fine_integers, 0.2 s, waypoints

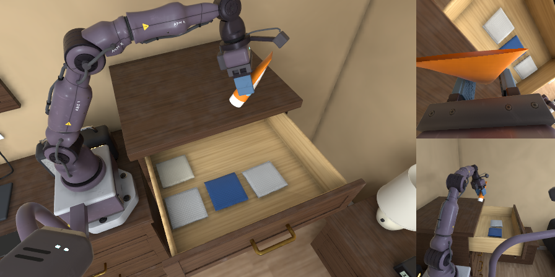R 487 -98 1292, 18 -29 -94, -49 -85 17, 40. Camera 230 -542 1668, 21 63 -75, 93 -36 -4
48705,-9829,129157,27907,-7122,3587,3985

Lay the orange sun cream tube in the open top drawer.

45951,-13568,129015,28484,-6294,1346,3713
